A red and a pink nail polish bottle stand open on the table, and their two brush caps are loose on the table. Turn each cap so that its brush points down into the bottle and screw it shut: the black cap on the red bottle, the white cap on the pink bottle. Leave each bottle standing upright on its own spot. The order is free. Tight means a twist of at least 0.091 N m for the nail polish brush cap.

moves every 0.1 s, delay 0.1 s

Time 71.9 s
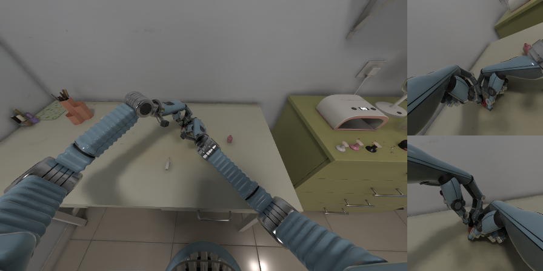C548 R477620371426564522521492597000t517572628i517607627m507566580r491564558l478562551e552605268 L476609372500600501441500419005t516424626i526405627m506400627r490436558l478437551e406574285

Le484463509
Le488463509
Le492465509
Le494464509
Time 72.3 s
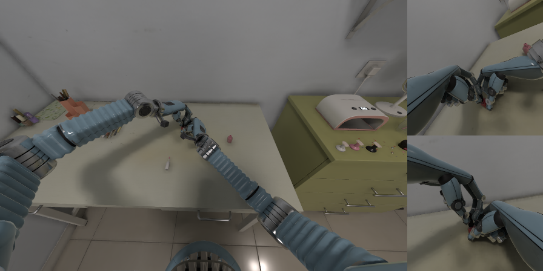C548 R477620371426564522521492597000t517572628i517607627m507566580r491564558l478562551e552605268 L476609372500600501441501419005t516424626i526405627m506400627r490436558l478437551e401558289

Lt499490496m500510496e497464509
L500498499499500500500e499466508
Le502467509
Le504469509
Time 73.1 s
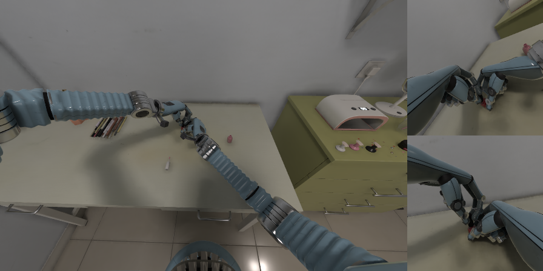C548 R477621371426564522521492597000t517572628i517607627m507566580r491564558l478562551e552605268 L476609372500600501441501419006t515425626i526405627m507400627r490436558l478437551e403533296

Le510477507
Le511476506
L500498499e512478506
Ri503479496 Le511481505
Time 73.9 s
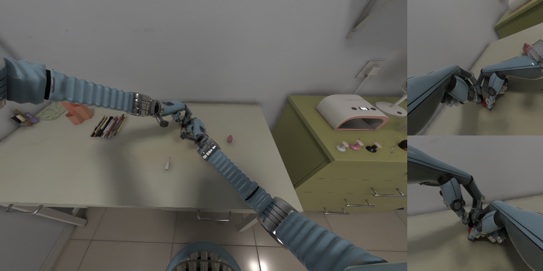C548 R477621371426564522521492597000t517573628i517607628m507566580r491564558l478562551e552605268 L476609372500600500441500419007t515425626i526405627m507400627r490436558l478437551e410520299

L500499499500497500500t500504500i500496500m500496500
L500500500500489500500t500505502i501489500m500492500r500501502l500501502
L500501500499473501500t500510501i500485500m500491500r500503505l500499504
L500500500499460501500t501503500m500495500r500501508l501501505e509517509
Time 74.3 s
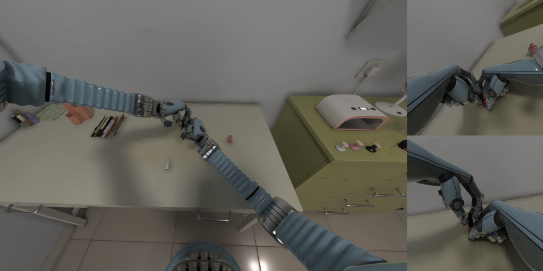C548 R477621371426564522521491597000t517573628i517608628m507566580r491564558l478562551e552605268 L476609373500600499459500409022t515432628i526394627m507392627r491437560l478438553e409524299

L500499499500455500500t501499499i499495500r500500506l502501508
L500500500501454500500i500500501r500500504l502502505e537513523
L500501500500453501500r500500503l501500502
L501500500500454501500i500501500r500500503l501500502
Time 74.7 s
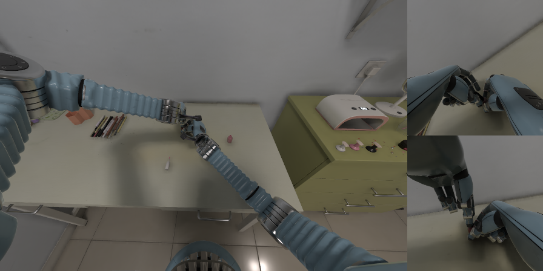C548 R477621371426564522521491597000t517573628i517608628m507566580r491564558l478562551e552605268 L476609373501600500526500403026t516432628i526390628m507390627r491438567l479439559e422529308

L501500499500454502500t500500498
L501500500500454502500r500500503e559518515
L501501499499454501500l501500502
L501501498499461501500r500499502
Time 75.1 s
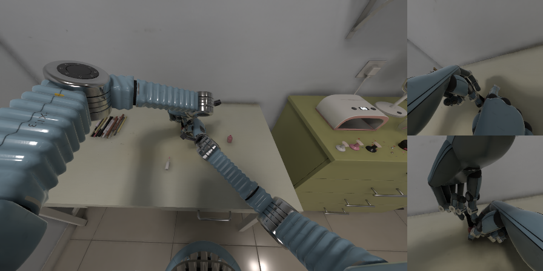C548 R477621371426564522521491597000t517573628i517608628m507566580r491564558l478562551e552605268 L476608373501600500582500442026t516432626i526390627m507390627r491438570l480439562e446537314

L501501498500479501500
L501501499500494501500
hold
L500500500500500500500
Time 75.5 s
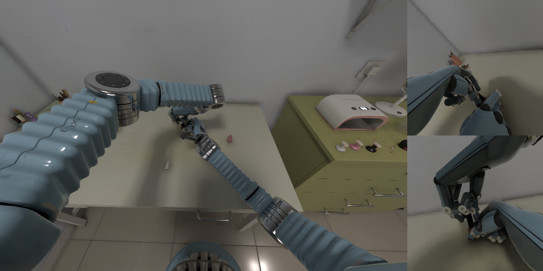C548 R477621371426564522521491597000t517573628i517608628m507566580r491564558l478562551e552605268 L476609372500600500591500459026t516432626i526390627m507390627r491437572l480439563e454540314

Lt500498502i500505500m500505500
Lt500496500
Lt500495500i500505500m500505500
Lt500496499i500505500m500505500
Li500505500m500505500
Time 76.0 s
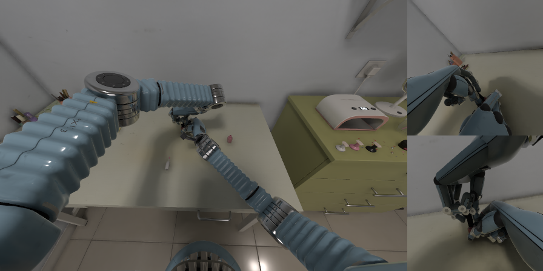C548 R477621371426564522521491597000t517573628i517608628m507566580r491564558l478562551e552605268 L476609372500600500591500459016t516428627i526395627m507395627r491437572l480439563e453540314

Li500505500m500505500
Lt500496500i500499500m500505500
Li500501500m500500499
Lt501492498i499503499m500502499r499500498l500500498
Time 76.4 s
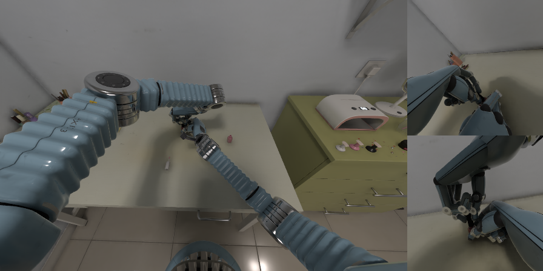C548 R477620371426564522521491597000t517573628i517608628m507566580r491564558l478562551e552605268 L476609372500600500591500459009t516425627i526398628m507400628r491437572l480439563e453540314

Rt501518494 L500500500t501490496i499507498m500505498r499501496l501500496
L500500500500507500500
L499500501500526500500t501491497i499508499m500507498r500500496l501500496e468485499
L499500500500541500500m499508498r500500496l501500497
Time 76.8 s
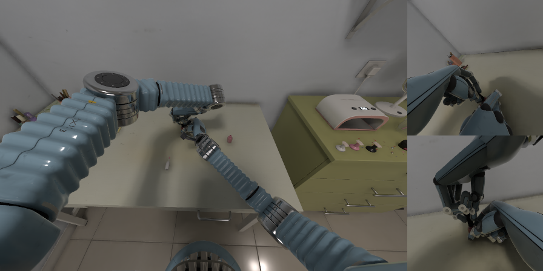C548 R477621371426564522521491597000t518573628i517608628m507565580r491564558l478562551e552605268 L476609373500600500587500451007t516422626i526399627m507399627r490438568l480439559e447538314

L500500499500546499500t501489496i498508498r500500496l500500497
L500500499500547499500t501487495m499508497r500500496l500500497e443481485
L500500499499547499500t501487495i498508497m500508497r500500496l500500497
L501500499499547499500r500500496l501500497
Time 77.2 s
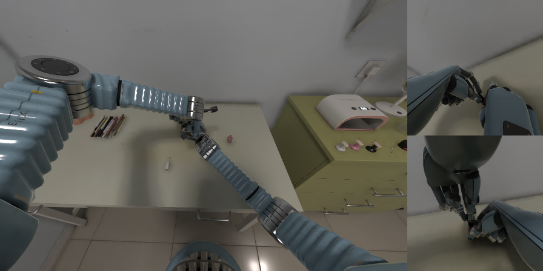C548 R477620371426564522521491597000t518573628i517608628m507565580r491564558l478562551e552605268 L476609373499600500535501406005t516422626i526400628m506400627r491438563l479439555e423529308

L501500499500547499500l500499497e455487475
L501500499500547499500r499499498l500499497
L501500499499546499500
L500500499499540498500r499498499
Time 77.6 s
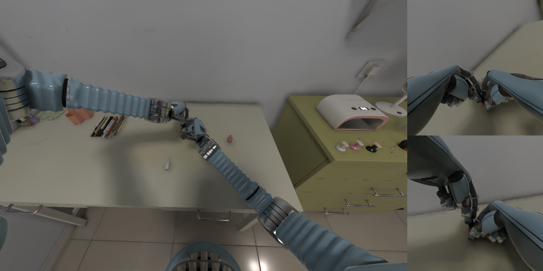C548 R477621371426564522521491597000t518573628i517608628m507565580r491564558l478562551e553606268 L476609373498600500466500406005t516422626i526400627m507400627r491438559l478438552e409523300

L500499499500523498500
hold
Lr500498499
hold
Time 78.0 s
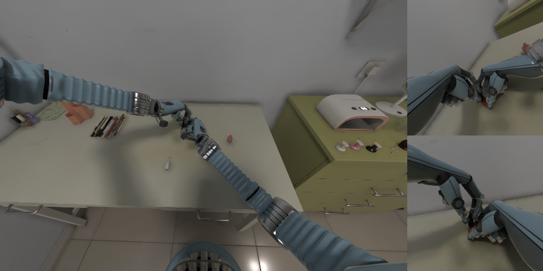C548 R477620371426564522521491597000t518573628i517607628m507565580r491564558l478562551e552606268 L475609372499600501440500420005t516422626i526399627m507400627r490436559l478438551e409520299

L500500500500500500500
hold
hold
hold
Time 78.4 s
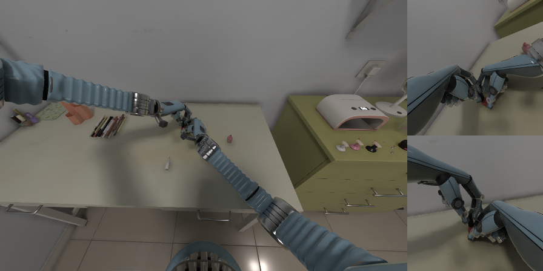C548 R477621371426564522521491597000t518573628i517607628m507565580r491564558l478562551e552606268 L475609372499600501440500420005t516422626i526399627m507400627r490435558l478438551e409520299

L502499500t500491497i498507498m500506498
L502499500499498499500t500497499i499502499m500502499
L502499500499497499500t500501500i500499500m500499500
L502500500499493500500t500504500i500497500m500497500
L502501500499478500500t500505500i500496500m500495500
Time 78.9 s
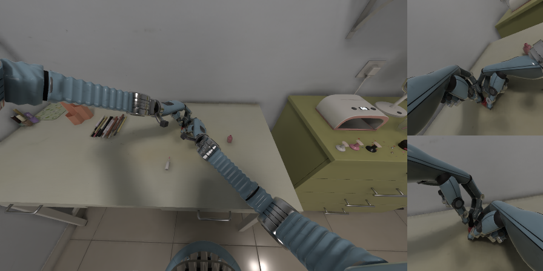C548 R477620371426564522521491597000t518573628i517608628m507565580r491564558l478562551e552606268 L476609372500600500443500418008t516423626i526398628m507399627r490435558l478438551e408521299

L501500501500462500500t500508502i500491500m500490500r501503504l501502504e502525505
L499499501500454500500t500505500i500493500m500490500r501503506l500501507
L500499502501453500500t500504500i500496500m500494500r500500507l500501505e533515522
L500500502501453500500m500500499r500500505
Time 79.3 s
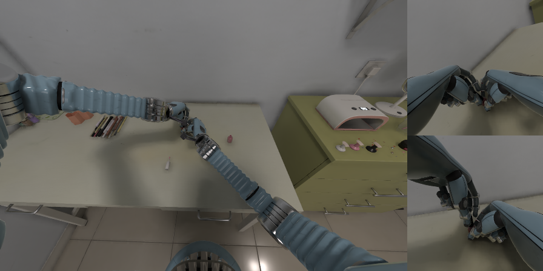C548 R477621371426564522521491597000t518573628i517608628m507565580r491564558l478562551e552605268 L476609372501600499494499400024t516430627i526390627m507388627r491438563l478439556e414530304

L500499502500453501500t500501500i500501500m500502500l501500502e552514525
L500501500499453501500r499500503
L501500500500453501500t500499498r499500503l501500502
L501500499500453501500t500500499l501500502e561517512
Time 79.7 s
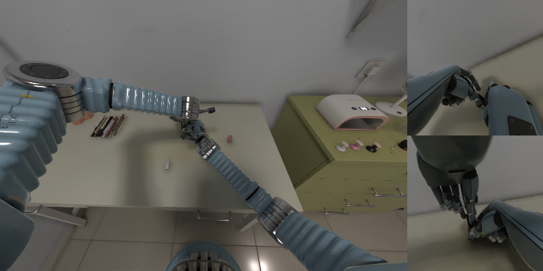C548 R477621371426564522521491597000t518573628i517608628m507565580r491564558l478562551e552605268 L476609373501600500559499420025t516432627i526390627m507390627r491437567l479439559e436537312

L501500499500456502500r500500503l501500502
L501499499500472502500r500500503l501500502
Lr500499502l501500502
L499500498500498500500l501500502
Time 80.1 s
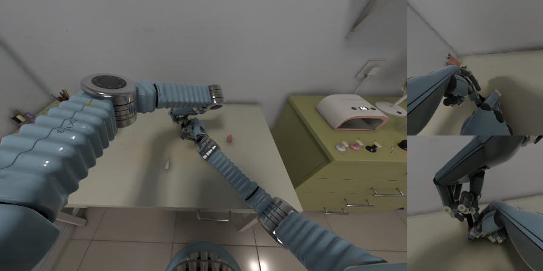C548 R477621371426564522521491597000t518573628i517608628m507565580r491564558l478562551e552605268 L476609372500600500591500458026t516432626i526390628m507390627r491438571l479439561e453542314

hold
Lt500498502i500505500m500505500
Lt500494500
Li500506500m500505500
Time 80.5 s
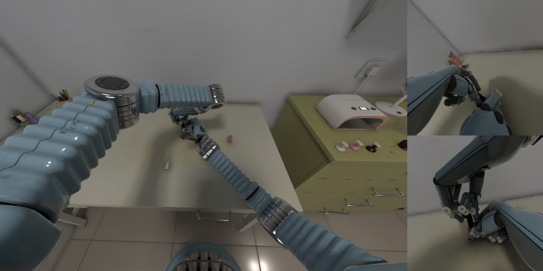C548 R477621371426564522521491597000t518573628i517608628m507565580r491564558l478562551e552605268 L476609372500600500591500459021t516430628i526393628m507392627r491437572l480439563e453542314

Li500506500m500505500
Li500506500m500505500
Li500501500m500505500
Lt500500499m500505500
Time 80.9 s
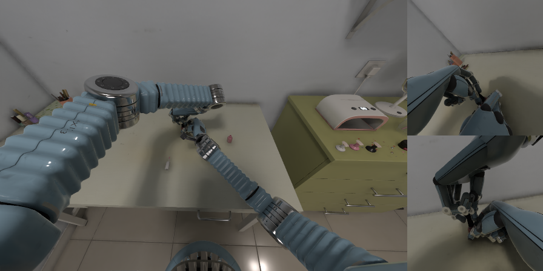C548 R477621371426564522521491597000t518573628i517608628m507565580r491564558l478562551e552605268 L476609372500600500591500459010t516425627i526399628m507399627r491437572l480439563e453542314

Lt500499500m500505500
Lt500499500i499502500m500500499
Lt500494498i499505499m500502499r500500498l500500498
Lt501490496i499507498m500504498r500501496l501500496
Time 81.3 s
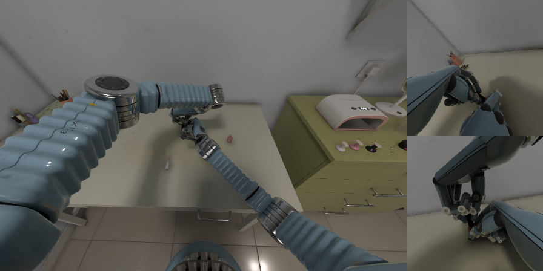C548 R477621371426564522521491597000t518573628i517608628m507565580r491564558l478562551e552605268 L476609372500600500591500459009t516425627i526398628m507401627r491437571l480439563e453542314

hold
L500499500500503500500m500505498r500500496l501500496
L500499501500520500500t501493498r500500496l501500497
L500499501500537500500r500500496l501500497e452483496
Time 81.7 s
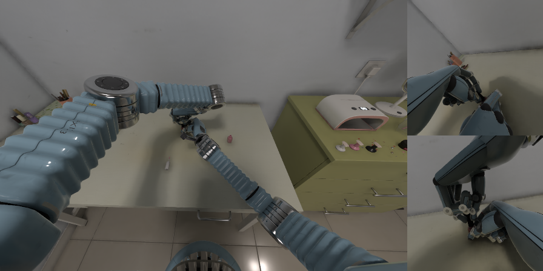C548 R477621371426564522521491597000t518573628i517608628m507565580r491564558l478562551e552605268 L476609372500600500589500454006t516423626i526399627m507402627r491438567l480439558e448541314

L499499499500545499500i498507498r499500496l500500497
L500500499500547499500t501491497m499505498r499500496l500500497
L501500499500547499500t501490496i498508498m499506498r499500496l500500497e444482481
L501500499500547499500t501489496i498509498l500499497
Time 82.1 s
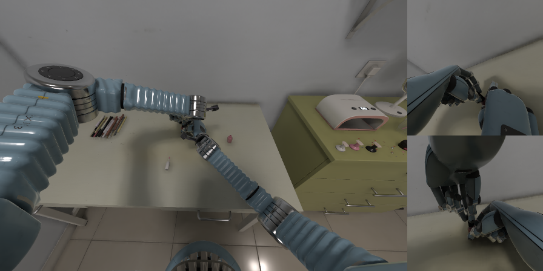C548 R477621371426564522521491597000t518573628i517608628m507565580r491564558l478562551e552605268 L476609373500600500540500409005t516423626i526399627m506402627r491438562l479439554e424533308

L501500499500548499500r500499498
L500500499499548499500r500498498l500499498e462485476
L500500499499547499500
L501501499499544499500
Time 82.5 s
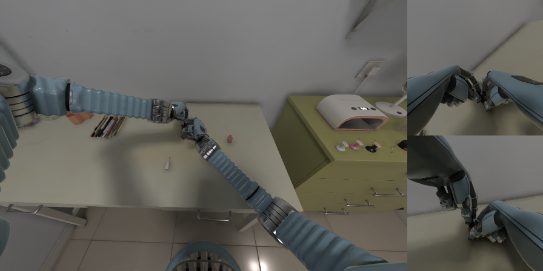C548 R477621371426564522521491597000t518573628i517608628m507565580r491564558l478562551e553606268 L476609372499600499471499404005t516422626i526399628m506403627r491437559l478438551e408526299

L500499500500528498500i498510497r499498499
hold
hold
hold
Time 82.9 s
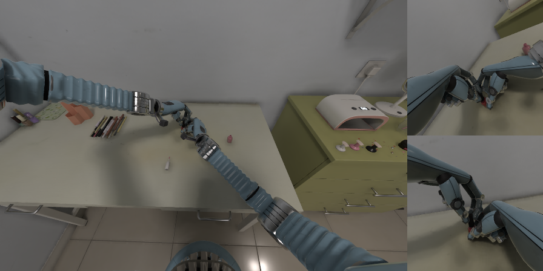C548 R477620371426564522521491597000t518573628i517608628m507565580r491564558l478562551e552606268 L476609372500600500441500420004t516422626i526399628m506403627r490435558l478438551e409521299

Lt500495498i499505499m500502499
L501499500500499500500t500501500i500501500m500501500
L501499500500497500500t500503500i500498500m500498500
L501500500500493500500t500504500i500496500m500496500
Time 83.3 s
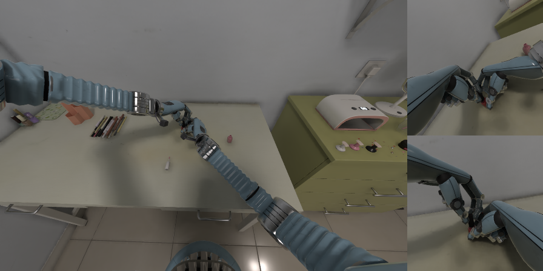C548 R477620371426564522521491597000t518573628i517608628m507565580r491564558l478562551e552606268 L476609372500600500442500418007t516424626i526397628m506403627r490435558l478438551e408522299

L502501500500479500500t500506502i500492499m500488500r500500502l500500502
L501501500500464500500t500508500i499492499m500486500r500499505l502503505e501527504
L500499501500456500500t500503500i499496499m501487500r500501505l501501505
L500498502501454500500m501495500r500502509l502502505
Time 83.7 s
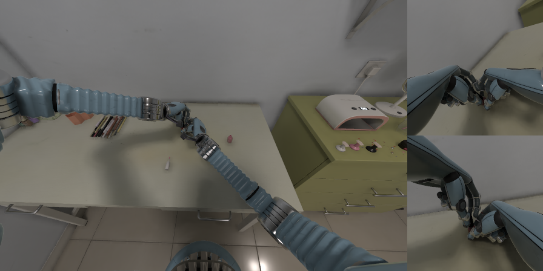C548 R477620371426564522521491597000t518573628i517608628m507565580r491564558l478562551e552605268 L476609372500600499484499401025t516430626i525389627m506388627r490435562l479440555e409531301

L500500501501453500500t499504500i500501500m501501500l501500506e542515525
Rt499517494i503478494 L500500501500453501500t499505501m500503501r500500506
L501499501500453501500r500500503l501499503
L501499501500453501500t501497498m500502500r500500502l501499502e560516518
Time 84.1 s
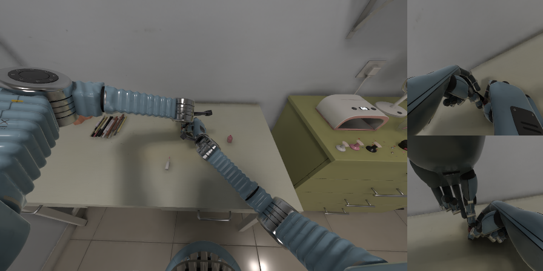C548 R477620371426564522521491597000t518573628i517608628m506564580r491564558l478562551e552605268 L476609373501600500551500414029t515435628i525390627m507389627r490437570l479440561e429538310

L500500500500453501500m500501500
Rm501499496 L501499499500455501500r500500501
L501501498499470501500
hold
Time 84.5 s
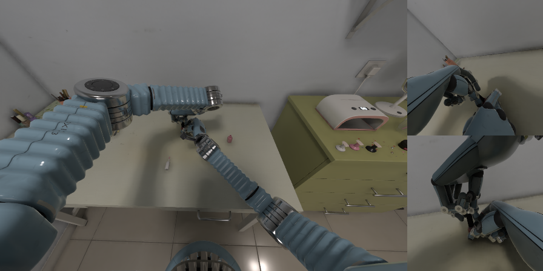C548 R477621371426564522521491597000t518573628i517607628m506563580r491564558l478562551e552605268 L476609372501600500590499457025t516432626i525390627m507390627r491437571l479439563e451544313

hold
hold
L500500499
hold
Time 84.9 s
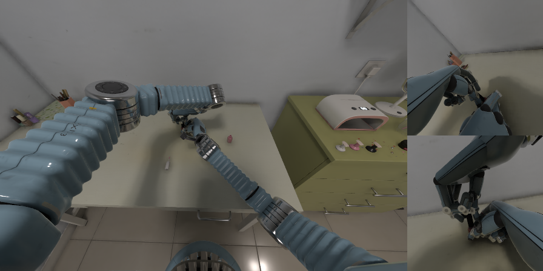C548 R477621371426564522521491597000t518573628i517607628m506563580r491564558l478562551e552605268 L476609372500600500591500459025t516432626i525390627m507390627r491437572l479439563e452544313

Lt500498502i500505500m500505500
Lt500497500
Lt500495500m500505500
Lt500496499i500505500m500505500
